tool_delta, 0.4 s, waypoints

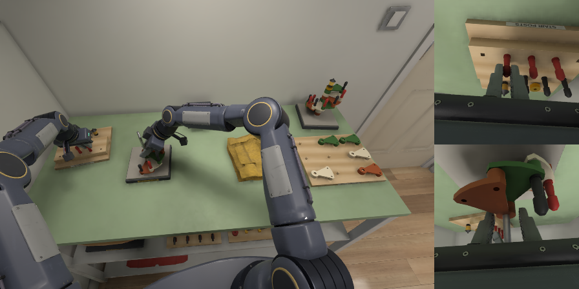R -280 632 513, -65 76 -3, 4 0 -100, 36. L -530 655 556, -9 92 39, -97 0 -23, 11. Base. Head -15 49. Camera 728, 0 76 65, 100 0 0

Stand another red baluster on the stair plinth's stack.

R500499480 L499500497500500500490 B500500500
